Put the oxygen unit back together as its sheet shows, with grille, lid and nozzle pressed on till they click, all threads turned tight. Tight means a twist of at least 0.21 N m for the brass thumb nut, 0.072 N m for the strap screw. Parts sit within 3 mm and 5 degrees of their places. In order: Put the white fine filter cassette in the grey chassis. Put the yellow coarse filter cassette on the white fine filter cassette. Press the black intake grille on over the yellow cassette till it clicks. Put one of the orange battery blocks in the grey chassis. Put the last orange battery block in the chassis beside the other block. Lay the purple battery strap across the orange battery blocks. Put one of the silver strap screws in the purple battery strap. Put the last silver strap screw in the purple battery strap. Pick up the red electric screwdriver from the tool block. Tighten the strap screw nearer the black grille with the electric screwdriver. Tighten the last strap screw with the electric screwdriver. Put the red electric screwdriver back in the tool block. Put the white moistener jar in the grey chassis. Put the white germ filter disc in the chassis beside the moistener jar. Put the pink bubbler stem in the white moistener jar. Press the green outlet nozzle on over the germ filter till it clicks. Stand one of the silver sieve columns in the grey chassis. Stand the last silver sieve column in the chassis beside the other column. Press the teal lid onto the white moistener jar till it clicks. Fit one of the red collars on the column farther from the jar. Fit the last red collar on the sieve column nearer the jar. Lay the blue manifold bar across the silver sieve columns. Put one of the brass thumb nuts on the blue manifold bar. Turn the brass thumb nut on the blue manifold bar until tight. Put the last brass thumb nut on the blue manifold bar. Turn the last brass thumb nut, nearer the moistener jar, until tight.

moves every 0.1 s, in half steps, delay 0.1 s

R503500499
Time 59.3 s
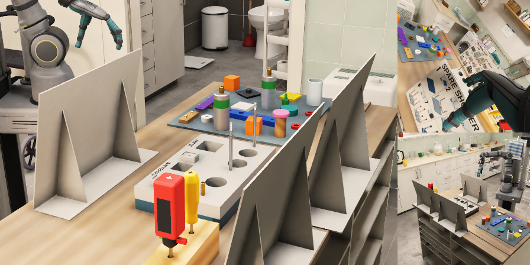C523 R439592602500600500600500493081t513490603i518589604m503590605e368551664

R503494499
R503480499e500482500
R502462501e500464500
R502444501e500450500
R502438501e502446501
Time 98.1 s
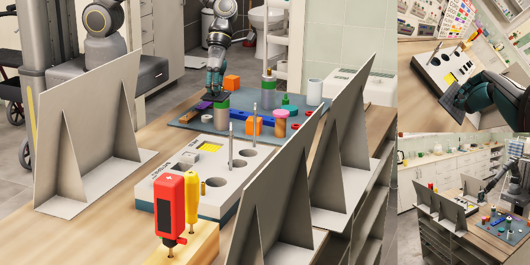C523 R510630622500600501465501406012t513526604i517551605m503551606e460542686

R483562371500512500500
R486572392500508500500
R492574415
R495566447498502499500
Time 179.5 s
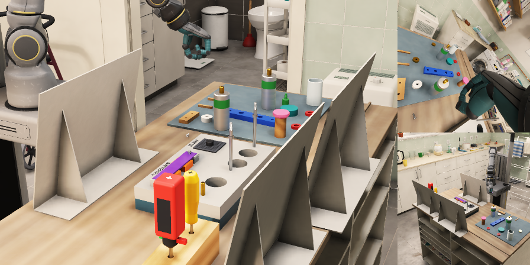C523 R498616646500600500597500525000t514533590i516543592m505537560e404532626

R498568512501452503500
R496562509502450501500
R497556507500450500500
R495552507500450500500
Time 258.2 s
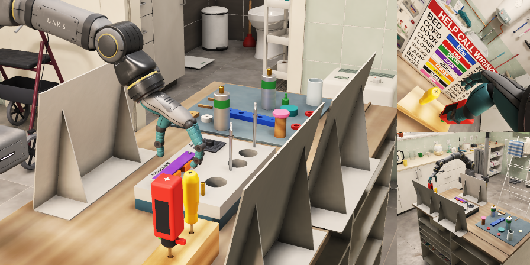C523 R494611486499600500585501448060t512503605i520576606m506576606e400555531

hold
hold
hold
hold
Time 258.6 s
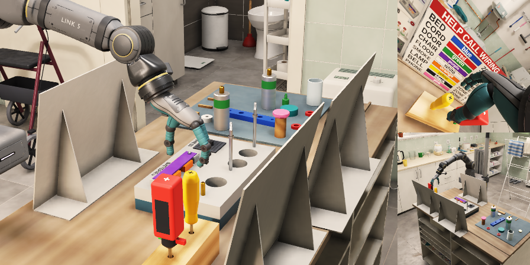C523 R496614493500600500581500441060t512503605i520576606m506576606e402555536

R498500499
hold
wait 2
B500503500
B500508500
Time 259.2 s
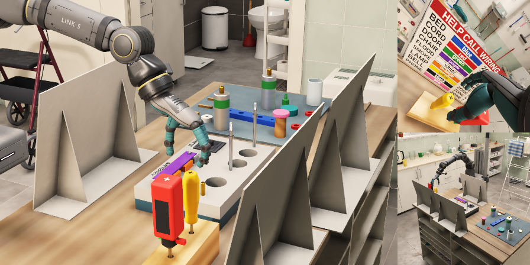C523 R496614493500600500581500441060t512503605i520576606m506576606e402555536

B499513500
B499518500
B499523500
B499529500
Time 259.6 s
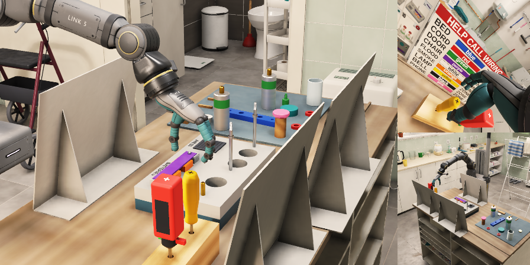C523 R499614499500600500581500441060t512503605i520576606m506576606e404555541

B498534501
B498539501
B498543500
B498547500
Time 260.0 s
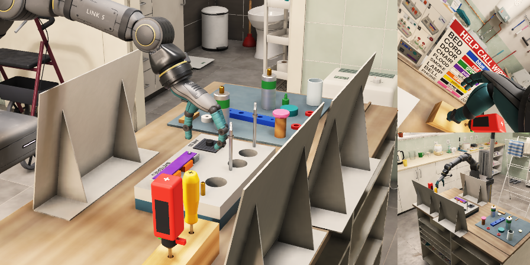C523 R505614514500600500581500442060t512503605i520576606m506576606e410555554

B497551501
B497555501
B497559500
B497562500
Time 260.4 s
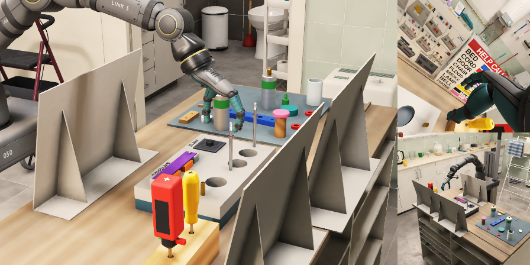C523 R514614535500600500581500442060t512503605i520576606m506576606e418555574

B497565501
B497567501
B497569500
B497571500
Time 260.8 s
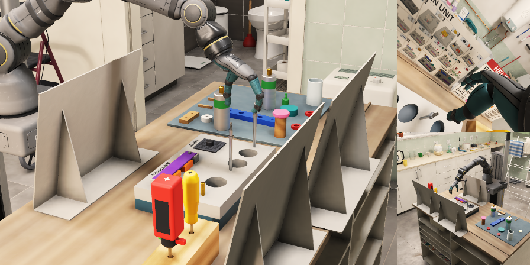C523 R525614562500600500581500442060t512503605i520576606m506576606e429555600

B496573501
B496574501
B496574501
B497574501
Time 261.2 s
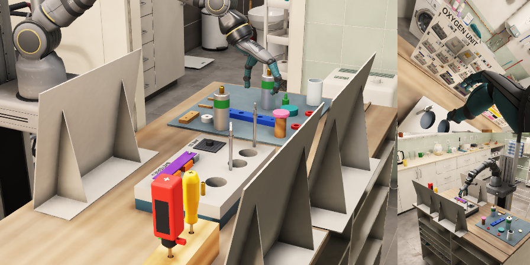C523 R538614591500600500581500442060t512503605i520576606m506576606e442555630

B497574500
B496573500
B496572501
B497571501
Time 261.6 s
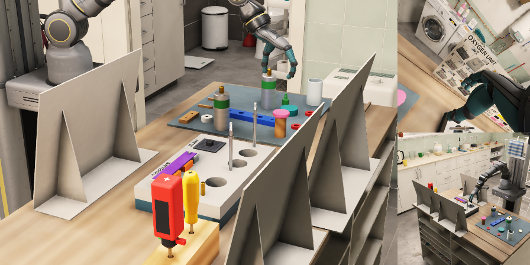C523 R551614621500600500582500442060t512503605i520576606m506576606e454555659

B497569501
B497567501
B497565500
B497562500
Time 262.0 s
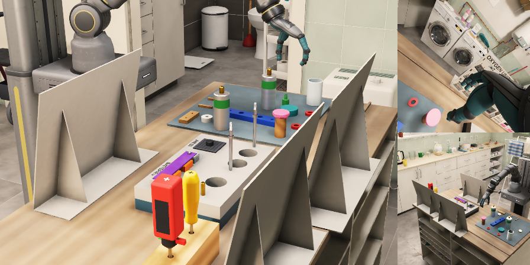C523 R562614649500600500582500442060t512503605i520576606m506576606e466555688

B497558501
B497555501
B497551500
B498547500
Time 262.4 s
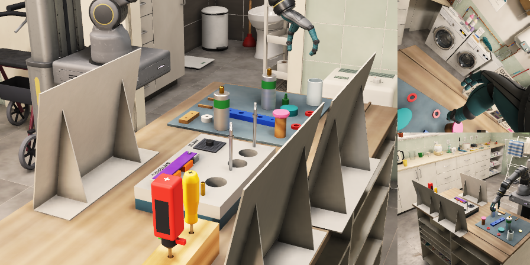C523 R572614673500600500582500442060t512503605i520576606m506576606e476555712

B498542500
B498538500
B498533501
B499528501
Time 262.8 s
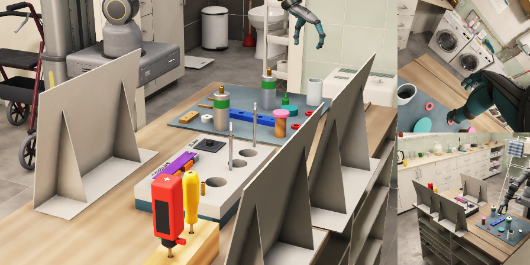C523 R579614689500600500582500442060t512503605i520576606m506576606e483555729

B499523500
B499518500
B499513500
B500507500
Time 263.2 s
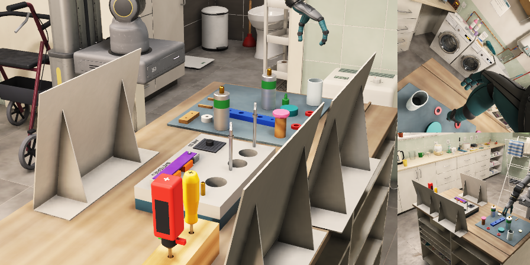C523 R583614698500600500582500443060t512503605i520576606m506576606e487555739

hold
hold
hold
hold
